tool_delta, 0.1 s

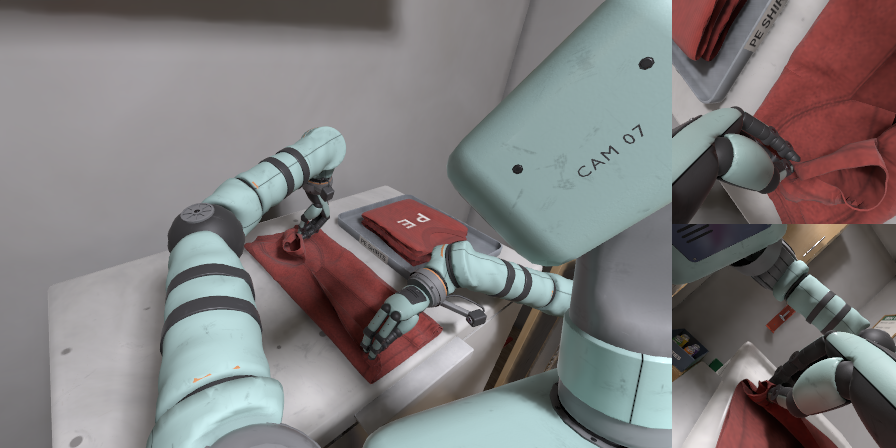R 77 414 328, -52 76 -38, -61 -65 -45, 0, tips 13 36 103, 18 46 105, 5 45 104. L -60 395 610, -59 78 -21, -56 -59 -59, 0, tips 10 -43 100, 18 -46 105, 0 -47 104. Base. Camera 447, 2 51 86, 100 -5 0

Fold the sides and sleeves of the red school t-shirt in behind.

R500498502t505532480i498476487m499490494 L501495503496499499501t508477485i498523488m503511494 B500500500
